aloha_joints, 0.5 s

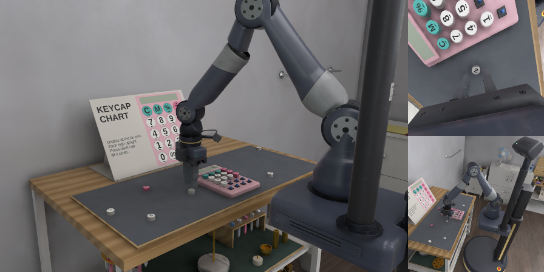R joints -22 46 94 0 39 121, 461 165 47, 0 0 -100, -99 15 0, 30. Torso joints 520. Base. Camera -334 840 474, 71 -65 -26, -67 -74 1
[-0.391, 0.804, 1.649, -0.002, 0.685, 2.116, 0.27, 0.520, 0.000, 0.000, 0.000]

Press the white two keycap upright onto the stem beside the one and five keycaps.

[-0.392, 0.859, 1.645, -0.003, 0.636, 2.118, 0.02, 0.520, 0.000, 0.000, 0.000]
